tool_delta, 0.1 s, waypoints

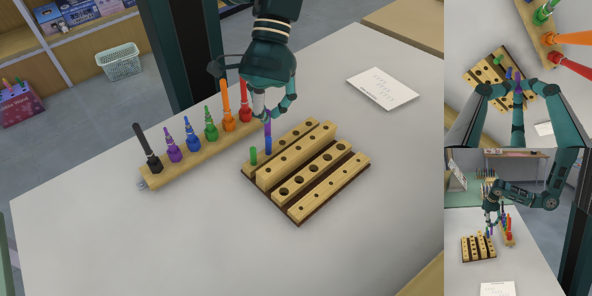R 44 415 428, 0 100 0, 44 0 90, 8, tips 0 -12 152, 12 7 152, -11 6 152. Camera 546, -9 77 64, 99 11 0

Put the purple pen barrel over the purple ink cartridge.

R539477480499501498492t500512494i484492490m516491490
